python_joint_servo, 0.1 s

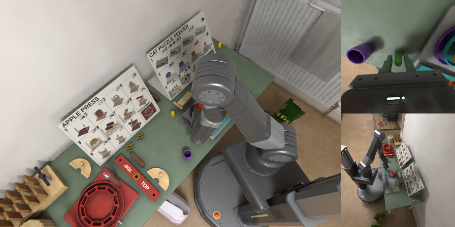R joints -57 48 124 0 9 5, 273 206 35, 0 0 -100, 78 -63 0, 33. Torso joints 434. Base. Camera -38 448 1068, 43 -15 -89, -39 -92 -3
arm.servo_j([-0.989, 0.830, 2.160, 0.006, 0.152, 0.089])
arm.gripper.move(0.033)
torso.move(0.434)
base.move(0.000, 0.000, 0.000)

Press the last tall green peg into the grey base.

arm.gripper.move(0.002)
